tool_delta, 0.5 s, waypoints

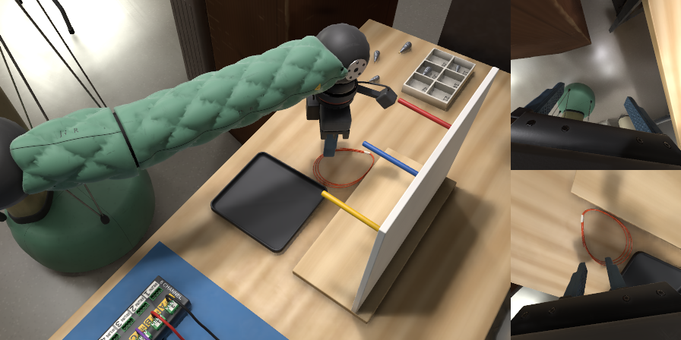R 104 667 549, 0 100 1, -1 1 -100, 34. L -52 529 954, 0 100 0, 18 0 -98, 110. Camera 713, -4 81 59, 100 5 0

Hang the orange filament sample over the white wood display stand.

R539486519499501502500 L500500500500500500500
